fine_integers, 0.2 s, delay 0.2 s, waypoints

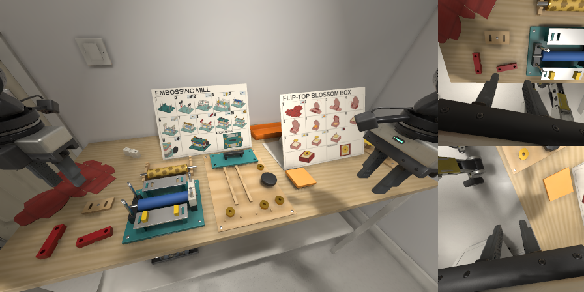R 331 -330 192, 0 0 -100, 100 0 0, 31. L 333 330 192, 0 -1 -100, 0 -100 1, 43. Base. Head 0 37. Camera 127 0 441, 80 0 -61, 0 -100 0
33098,-32999,19195,22255,22148,53,3065,33334,32992,19166,31360,-56,-2,4315,0,0,0,-10,6505

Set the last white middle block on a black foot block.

33102,-33031,19197,22259,22144,50,3065,33315,33022,19169,31362,-53,10,4315,0,0,-1996,-37,6507
